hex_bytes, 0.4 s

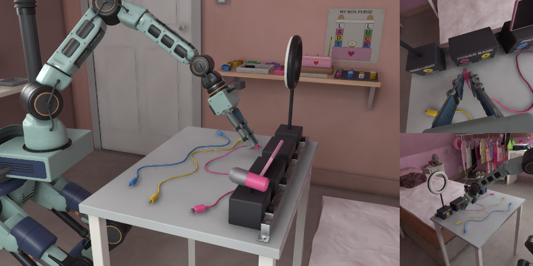R 158 435 1172, 54 81 -22, -37 0 -93, 17. Base. Camera 488, 0 33 94, 100 0 0

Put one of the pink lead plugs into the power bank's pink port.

87D83485C8017F0826FFC800800800
